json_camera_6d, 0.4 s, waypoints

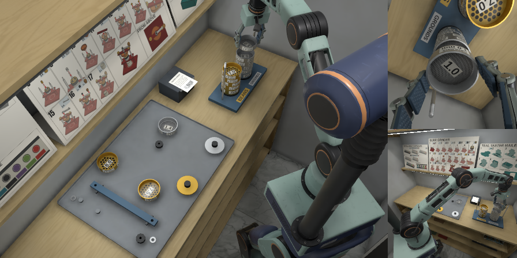R 224 -365 1548, -5 46 89, -96 21 -16, 79. Base. Camera 1252, 0 -59 -81
{"arm": {"position": [0.224, -0.365, 1.548], "rotation": [0.259, 0.864, -0.431, -0.965, 0.211, -0.158], "gripper": 0.079}, "base": [0.000, 0.000, 0.000]}

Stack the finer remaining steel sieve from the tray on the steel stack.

{"arm": {"position": [0.225, -0.354, 1.565], "rotation": [0.257, 0.868, -0.426, -0.965, 0.210, -0.154], "gripper": 0.071}, "base": [0.000, 0.000, 0.000]}
